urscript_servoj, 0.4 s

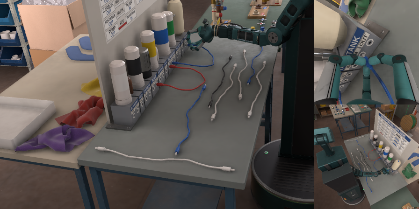R joints 118 23 67 -79 29 -100, -121 -606 42, 0 -82 -58, 0 58 -82, 10, tips 0 -11 135, 13 7 135, -13 7 135. Torso joints 661. Base. Camera 1783 -37 850, -80 -34 -50, -32 94 -12
servoj([2.0616, 0.4014, 1.1621, -1.3839, 0.5016, -1.7416])
rq_move(237)
set_thumb([0.000, -0.011, 0.135])
set_index([0.013, 0.007, 0.135])
set_middle([-0.013, 0.007, 0.135])
set_torso([0.661])
set_base([0.000, 0.000, 0.0000])

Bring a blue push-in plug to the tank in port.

servoj([2.0589, 0.4147, 1.1353, -1.3478, 0.5020, -1.7732])
rq_move(255)
set_thumb([0.000, -0.010, 0.135])
set_index([-0.006, 0.002, 0.119])
set_middle([0.006, 0.002, 0.119])
